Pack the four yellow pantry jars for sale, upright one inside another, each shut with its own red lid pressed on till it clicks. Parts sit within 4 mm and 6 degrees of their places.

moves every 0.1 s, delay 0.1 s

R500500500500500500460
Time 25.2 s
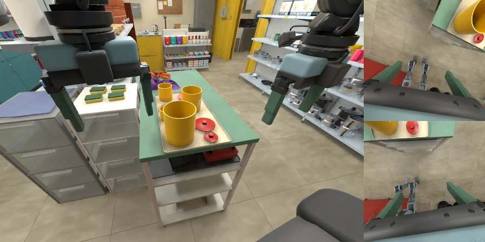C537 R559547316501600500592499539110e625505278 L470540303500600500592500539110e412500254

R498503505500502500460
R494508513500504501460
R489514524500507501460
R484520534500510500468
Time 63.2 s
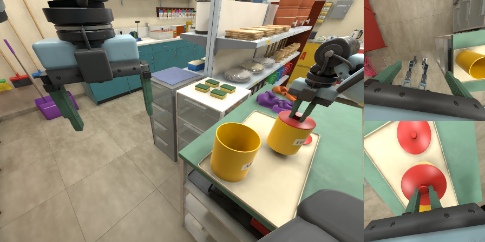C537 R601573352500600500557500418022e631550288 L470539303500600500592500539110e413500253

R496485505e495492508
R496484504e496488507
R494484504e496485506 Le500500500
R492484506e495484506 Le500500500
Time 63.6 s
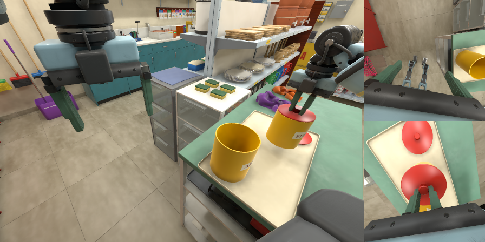C537 R600568354500600500557500418022e629547291 L470539303500600500592500539110e413500254

R491484506e494485507 Le500500500
R492484506501500499500e493485507 Le500500500
R492484506e492487507
R491483506e491486507
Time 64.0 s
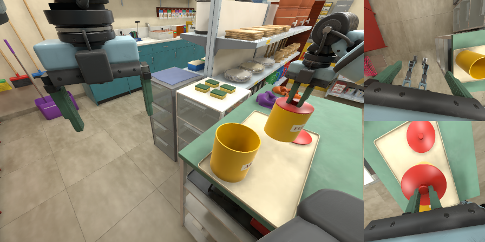C537 R596562356500600500557500418022e627540294 L470539303500600500592500539110e413500253

R483477508e487479510
R472468511e479471516
R462463508e475467516
R456466502e475469513
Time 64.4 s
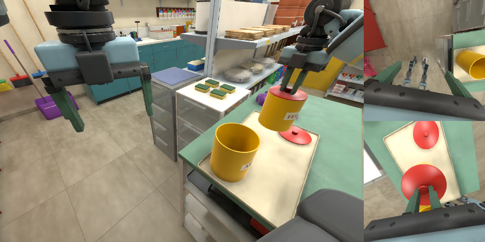C537 R584549360500600500557500418022e618528300 L470539303500600500592500539110e413500253

R454472493e479475509
R454478485e483482507
R455485476e488487504
R457490470e492491502
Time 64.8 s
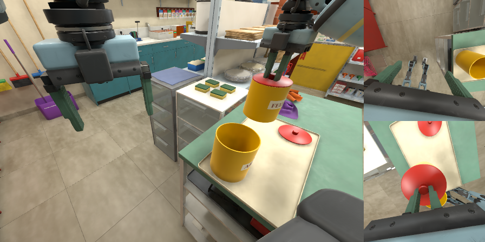C537 R565539354500600500557500418022e610519304 L470539303500600500592500539110e413500253

R461494465e495494501
R465497463e497493499
R471500465
R477501470
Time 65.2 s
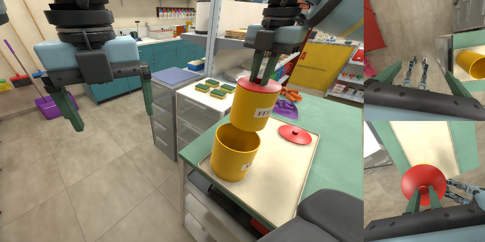C537 R549538339501600500557500418022e608516304 L470539303500600500592500539110e413500254

R484501478
R490500486
R495500493
hold
